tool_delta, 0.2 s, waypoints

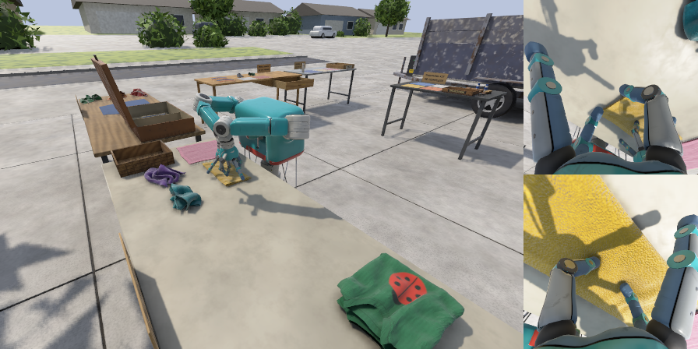R -199 620 1173, 0 100 0, -56 0 83, 45, tips 0 -29 123, 96 0 108, 0 29 123, -96 0 109. L -134 524 967, 8 100 5, -82 10 -57, 37, tips 0 25 123, 94 0 110, 0 -25 123, -96 0 108. Base. Camera 640, 0 49 87, 100 1 0

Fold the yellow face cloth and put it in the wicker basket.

R500500501500500500501t500500500i499500501m500500500r500500500 L500500500500500500501t500500500i502500498m500499500r500500500 B500500500
